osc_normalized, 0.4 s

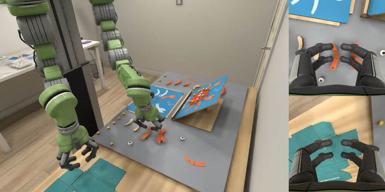R 419 -392 74, 0 0 -100, 36 93 0, 19, tips 18 -18 131, 18 18 131, -18 18 131, -18 -18 131. L 524 -90 45, -5 33 -94, 99 14 -1, 16, tips 18 16 131, 18 -16 130, -18 -16 131, -18 17 131. Base. Camera 845 -610 580, -47 71 -53, 85 52 -6

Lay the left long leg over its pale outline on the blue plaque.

[0.000, 0.000, 0.000, 0.000, 0.000, 0.000, 0.70, 0.000, 0.000, 0.000, 0.000, 0.000, 0.000, 0.000, 0.000, 0.000, 0.000, 0.000, 0.000, -0.011, 0.013, -0.121, 0.004, -0.012, 0.015, 0.75, 0.000, 0.000, 0.000, 0.000, 0.000, 0.000, 0.000, 0.000, 0.000, 0.000, 0.000, 0.000, 0.000, 0.000, 0.000]
